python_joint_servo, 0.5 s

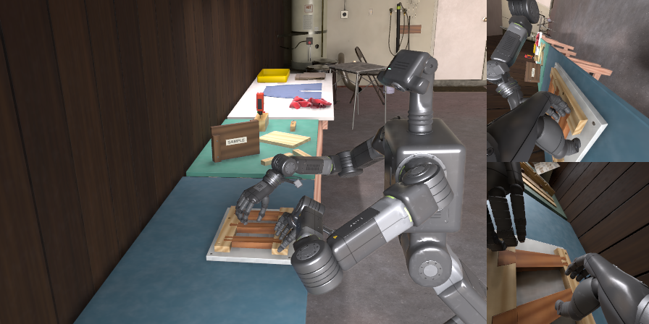R joints 37 46 -40 108 56 -53 -9, 508 -167 74, 25 7 -96, 64 73 22, 51, tips 15 13 124, 21 80 125, 4 80 125, -12 81 122, -28 83 110. L joints 64 31 -88 121 34 -51 -10, 392 -38 57, 57 -5 -82, 11 99 2, 51, tips 15 -14 124, 20 -79 125, 4 -81 125, -13 -81 121, -27 -82 110. Torso joints 288. Base. Camera 276 1369 842, 15 -93 -34, -99 -15 -4
right.servo_j([0.646, 0.810, -0.693, 1.890, 0.984, -0.921, -0.154])
right.gripper.move(0.051)
right.move_thumb(0.015, 0.013, 0.124)
right.move_index(0.021, 0.080, 0.125)
right.move_middle(0.004, 0.080, 0.125)
right.move_ring(-0.012, 0.081, 0.122)
right.move_little(-0.028, 0.083, 0.110)
left.servo_j([1.124, 0.544, -1.536, 2.106, 0.597, -0.892, -0.170])
left.gripper.move(0.051)
left.move_thumb(0.015, -0.014, 0.124)
left.move_index(0.020, -0.079, 0.125)
left.move_middle(0.004, -0.081, 0.125)
left.move_ring(-0.013, -0.081, 0.121)
left.move_little(-0.027, -0.082, 0.110)
torso.move(0.288)
base.move(0.000, 0.000, 0.000)

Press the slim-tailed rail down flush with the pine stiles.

right.servo_j([0.623, 0.802, -0.701, 1.867, 0.970, -0.887, -0.172])
right.gripper.move(0.052)
right.move_middle(0.004, 0.079, 0.125)
right.move_little(-0.028, 0.082, 0.110)
left.servo_j([1.090, 0.541, -1.551, 2.072, 0.563, -0.865, -0.178])
left.gripper.move(0.052)
left.move_thumb(0.015, -0.013, 0.124)
left.move_index(0.020, -0.081, 0.126)
